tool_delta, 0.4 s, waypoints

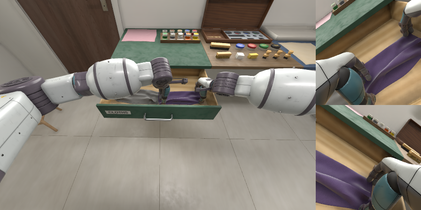R 251 526 487, 0 100 9, 2 -9 100, 67, tips 21 14 153, 29 102 154, 6 102 154. L 32 515 438, 0 98 -21, -2 -22 -98, 39, tips 21 -28 153, 30 -87 155, 6 -87 154. Base. Camera 1224, 0 79 62, 100 0 0

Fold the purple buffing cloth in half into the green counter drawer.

R501501483501500500501t501500501i500500500m500500500 L499500485502500500499t500500499i500500500m500500500 B500500500
